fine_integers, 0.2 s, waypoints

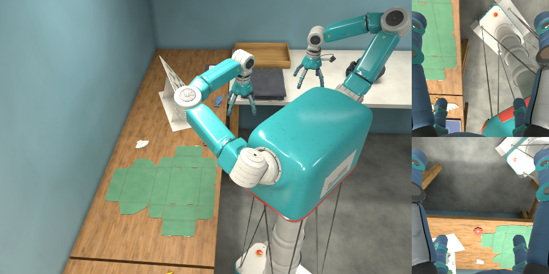R 267 -403 1229, 0 0 -100, 0 100 0, 126, tips 0 -73 123, 72 0 123, 0 72 123, -72 0 123. L 351 -42 1234, 0 0 -100, 0 -100 0, 126, tips 0 73 123, 73 0 123, 0 -73 123, -73 0 123. Base. Camera -404 828 2102, 56 -49 -67, -68 -73 -4
26660,-40265,122942,-9,-31412,-8,12610,0,-7254,12322,7237,0,12328,0,7236,12329,-7237,0,12328,35138,-4177,123436,-31401,-4,-10,12610,0,7273,12311,7281,0,12308,0,-7281,12308,-7280,0,12308,0,0,0

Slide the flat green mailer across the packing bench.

26669,-40216,122961,-6,-31408,0,12610,0,-7253,12323,7235,0,12329,0,7235,12329,-7235,0,12329,35141,-4130,123437,-31405,-2,8,12610,0,7274,12311,7281,0,12307,0,-7281,12308,-7280,0,12308,6048,-55,485
